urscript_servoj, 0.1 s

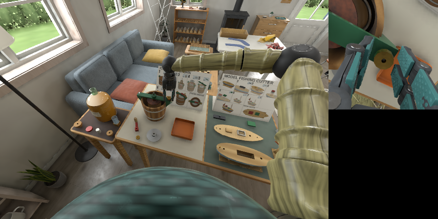R joints 102 29 71 101 98 75 71, 734 -18 976, 0 0 -100, -3 -100 0, 38. Torso joints 694. Base. Head 1 49. Camera 128 1 1539, 66 1 -75, 2 -100 0
servoj([1.7761, 0.4989, 1.2367, 1.7597, 1.7037, 1.3104, 1.2409])
rq_move(168)
set_torso([0.694])
set_base([0.000, 0.000, 0.0000])
set_head([0.0187, 0.8539])

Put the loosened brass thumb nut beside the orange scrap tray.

servoj([1.7916, 0.4979, 1.2182, 1.7616, 1.7178, 1.2906, 1.6903])
set_base([0.000, 0.000, 0.0001])
